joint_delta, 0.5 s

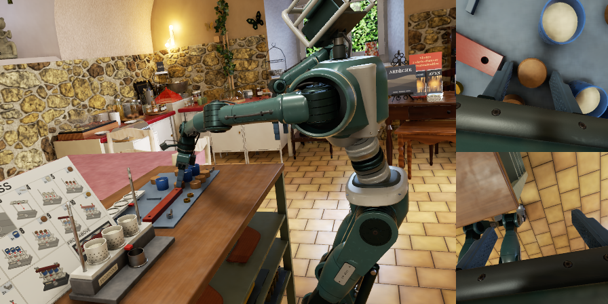R joints -28 116 18 125 102 -67 43, 349 -330 982, 0 0 -100, 0 -100 0, 110. L joints 87 0 -109 44 -97 69 -105, 649 61 896, 29 14 -95, 45 -89 1, 55. Torso joints 413. Base. Camera -178 1201 1341, 45 -86 -25, -89 -43 -13

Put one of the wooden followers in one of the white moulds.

L500500500500500500500478 B500500500
